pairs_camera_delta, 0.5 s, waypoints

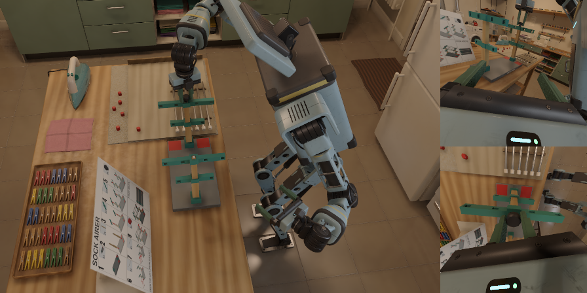R -133 -190 1595, -2 66 75, 90 -32 30, 29. L 178 180 1432, -67 -57 48, 75 -49 45, 110. Base. Camera 1384, 2 -65 -76

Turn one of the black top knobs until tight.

R: position x=+0 y=+0 z=+0 rotation rx=-0.4 ry=+7.8 rz=+9.1 grip=-29 | L: position x=+0 y=+0 z=+0 | base forward=+0 left=+0 turn_left=+0.0
